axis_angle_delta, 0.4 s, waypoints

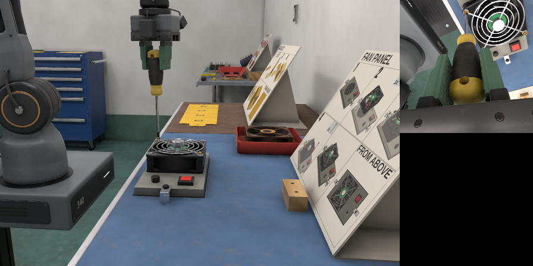R 335 56 232, 1 -1 -100, 97 -25 1, 31. Base. Camera 503 -768 288, -8 97 -25, 100 9 1

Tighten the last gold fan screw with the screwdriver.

position: 0.0 -0.1 -0.4; rotation: 0.02 0.01 -1.00 25.3; gripper: 2.2
base: 0.1 0.0 0.0
